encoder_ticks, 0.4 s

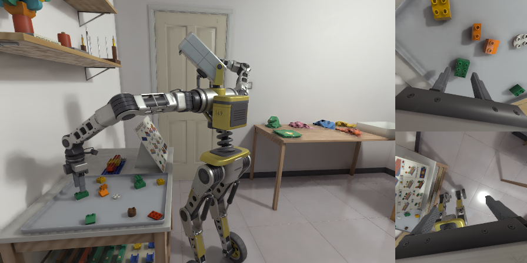R joints 148 46 -112 104 -47 103 -125, 345 -205 466, 0 0 -100, 0 -100 0, 110. L joints 79 101 -113 74 -76 57 -113, 207 666 56, 0 0 -100, -99 -15 0, 48. Torso joints 421. Base. Camera -688 777 503, 72 -64 -25, -66 -75 1
3734,2571,776,3226,1510,3218,622,110,2943,3201,757,2884,1178,2702,758,48,421,0,0,2048

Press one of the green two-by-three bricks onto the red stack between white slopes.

3734,2571,776,3226,1510,3218,623,110,2921,3157,696,2849,1237,2634,736,48,421,0,0,2048
